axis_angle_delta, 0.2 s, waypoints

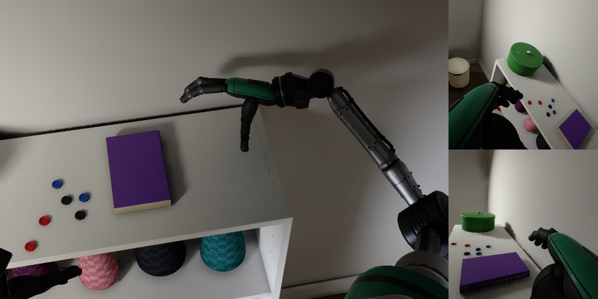R 513 -404 109, 31 63 -71, 89 6 44, 96, tips 15 -28 113, 21 122 114, 4 122 115, -13 123 112, -29 119 90. L 480 69 287, 13 -81 -57, -89 -35 29, 96, tips 15 12 123, 21 -106 124, 4 -106 125, -13 -107 122, -28 -104 102. Camera 33 301 1104, 34 -52 -78, -83 -56 1

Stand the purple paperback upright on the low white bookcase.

right position: 1.9 1.3 -0.7; rotation: -0.81 -0.36 0.47 9.3; thumb: 0.0 0.0 0.0; index: 0.0 -0.1 0.0; middle: 0.0 -0.1 0.0; ring: 0.0 0.0 -0.1
left position: 0.0 0.0 0.0; rotation: -0.50 -0.11 -0.86 0.1
